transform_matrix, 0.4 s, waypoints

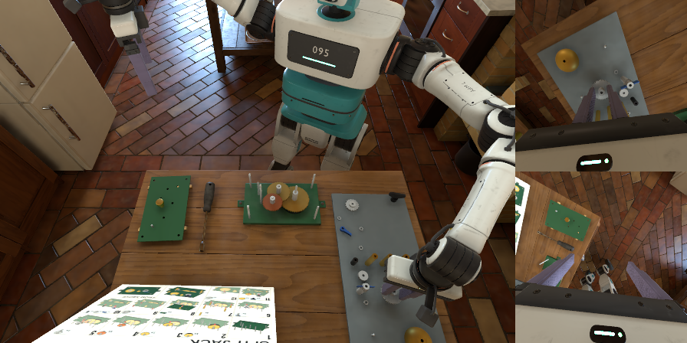R 450 -361 357, -1 0 -100, -68 -73 0, 128. L 572 413 74, 0 0 -100, 20 -98 0, 29. Base. Camera 844 210 812, -47 -30 -83, -49 87 -3
right matrix: 0.731 -0.682 -0.005 0.450 -0.682 -0.731 0.002 -0.361 -0.005 0.002 -1.000 0.357; gripper: 0.128
left matrix: 0.979 0.204 -0.004 0.572 0.204 -0.979 -0.002 0.413 -0.004 0.001 -1.000 0.074; gripper: 0.029
base: 0.000 0.000 0.000

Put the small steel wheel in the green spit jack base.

left matrix: 0.979 0.205 -0.003 0.573 0.205 -0.979 -0.001 0.413 -0.004 0.000 -1.000 0.074; gripper: 0.000
